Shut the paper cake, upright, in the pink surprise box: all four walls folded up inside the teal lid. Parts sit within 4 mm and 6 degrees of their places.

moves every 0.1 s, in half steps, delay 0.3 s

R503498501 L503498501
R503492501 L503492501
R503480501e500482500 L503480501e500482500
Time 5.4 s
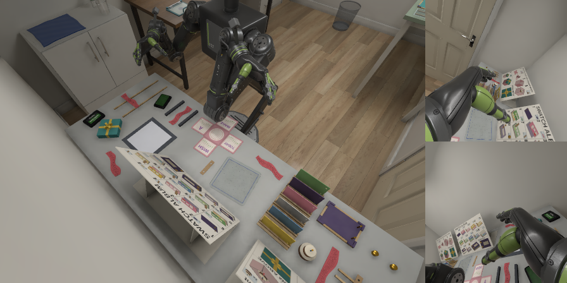C557 R431642455548521415416483448096t515488623i521606624m504606625r487607622l472604602e434701550 L527616369477537410403501525096t515512623i521394624m504394625r487393622l472396602e501672406

R503462501e501464502 L503464501e500466500
R503448501e497452499 L503450501e499452498
R503446501e494452496 L503448501e497448497
R501450502e497454497 L503450503e497450499
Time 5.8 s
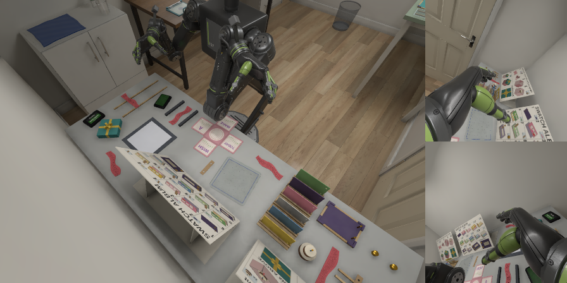C557 R431639455548521415416483448096t515488623i521606624m504606625r487607622l472604602e433699549 L527613369477537410403501525096t515512623i521394624m504394625r487393622l472396602e500670406

R501456502e500458500 L503454503e500456500
R503460501e503460503 L503460501e501462502
R503472501e512468508 L503472501e507476506
hold
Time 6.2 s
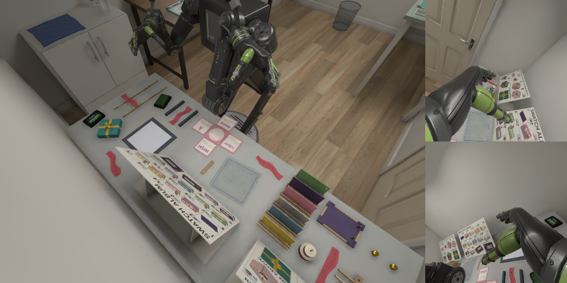C557 R430628455548521415416483448096t515488623i521606624m504606625r487607622l472604602e432689549 L527603369477537410403501525096t515512623i521394624m504394625r487393622l472396602e500659405

hold
hold
hold
L501496502
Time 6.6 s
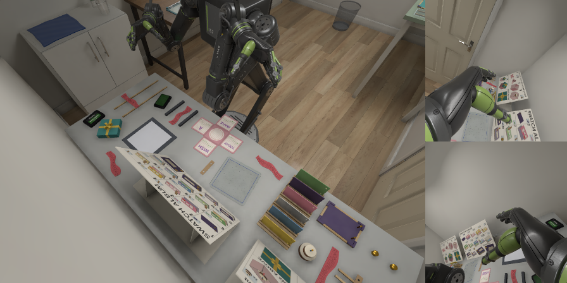C557 R430624455548521415416483448096t515488623i521606624m504606625r487607622l472604602e434682550 L527598369477537410403501525096t515512623i521394624m504394625r487393622l472396602e501653406

B499501500
B496508502
B490519505
B484530508
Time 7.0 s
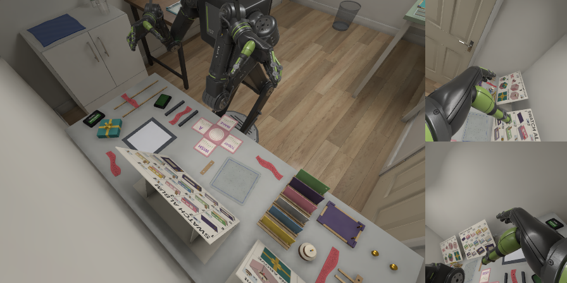C557 R430624455548521415416483448096t515488623i521606624m504606625r487607622l472604602e434683550 L527598370477537410403501525096t515512623i521394624m504394625r487393622l472396602e501653406

B478540510
B474548512
B471554513
R501498502 B470556514
